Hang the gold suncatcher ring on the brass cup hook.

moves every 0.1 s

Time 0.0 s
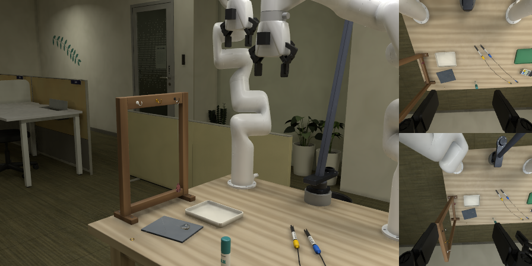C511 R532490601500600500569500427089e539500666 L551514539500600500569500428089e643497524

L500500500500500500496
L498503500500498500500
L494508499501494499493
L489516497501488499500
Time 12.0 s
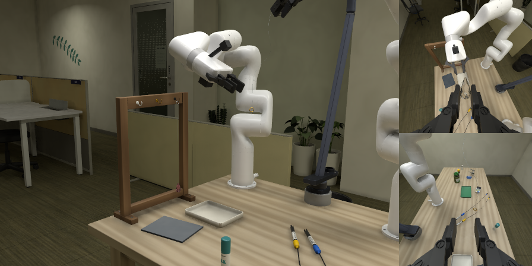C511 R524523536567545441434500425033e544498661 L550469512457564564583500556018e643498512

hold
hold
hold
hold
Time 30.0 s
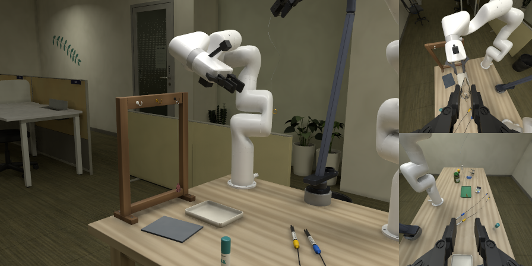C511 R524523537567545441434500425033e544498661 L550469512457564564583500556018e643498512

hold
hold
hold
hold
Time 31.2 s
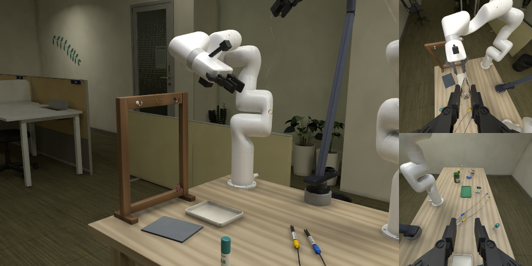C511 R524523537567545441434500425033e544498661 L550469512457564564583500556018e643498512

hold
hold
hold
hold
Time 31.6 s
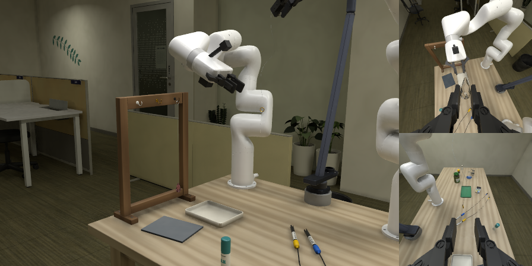C511 R524523536567545441434500425033e544498661 L550469512457564564583500556018e643498512

hold
hold
hold
hold
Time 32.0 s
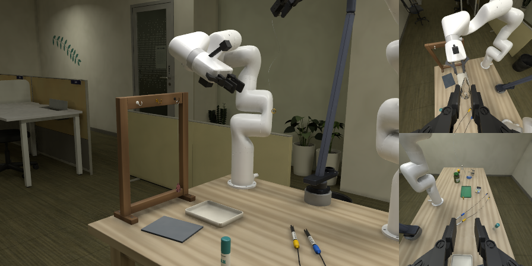C511 R524523537567545441434500425033e544498661 L550469512457564564583500556018e643498512

hold
hold
hold
hold
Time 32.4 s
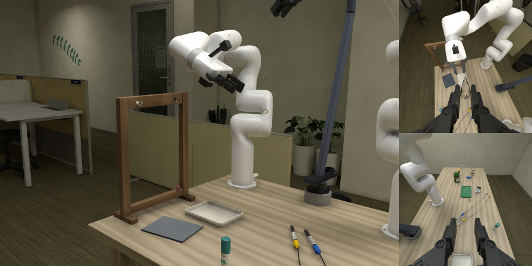C511 R524523537567545441434500425033e544498661 L550469512457564564583500556018e643498512

hold
hold
hold
hold
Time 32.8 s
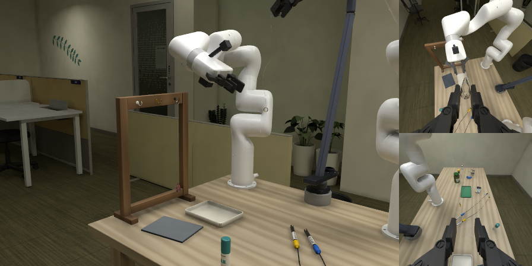C511 R524523537567545441434500425033e544498661 L550469512457564564583500556018e643498512

hold
hold
hold
hold
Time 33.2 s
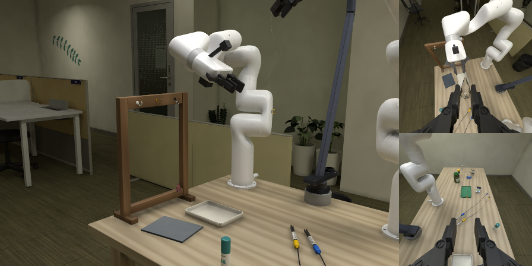C511 R524523537567545441434500425033e544498661 L550469512457564564583500556018e643498512

hold
hold
hold
hold
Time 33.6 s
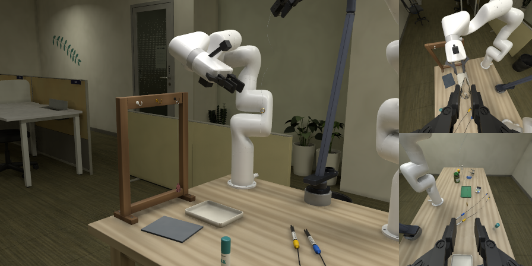C511 R524523537567545441434500425033e544498661 L550469512457564564583500556018e643498512

hold
hold
hold
hold
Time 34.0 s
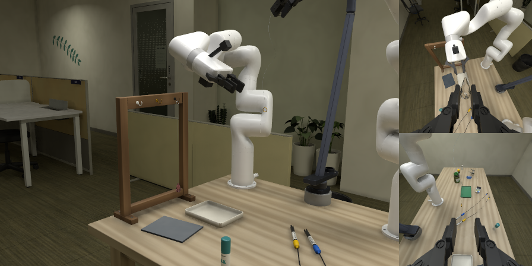C511 R524523537567545441434500425033e544498661 L550469512457564564583500556018e643498512

hold
hold
hold
hold
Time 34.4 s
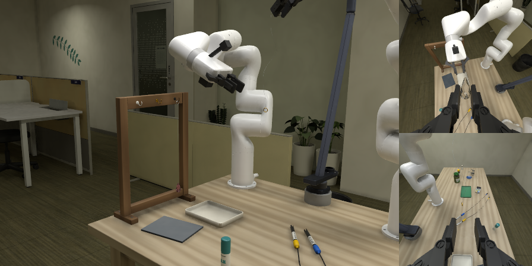C511 R524523537567545441434500425033e544498661 L550469512457564564583500556018e643498512

hold
hold
hold
hold
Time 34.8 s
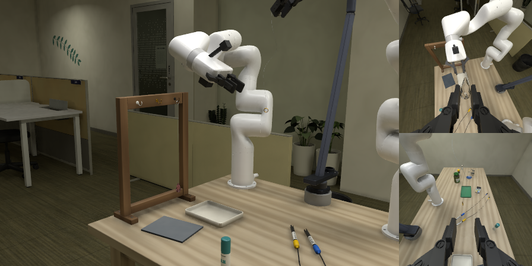C511 R524523537567545441434500425033e544498661 L550469512457564564583500556018e643498512

hold
hold
hold
hold
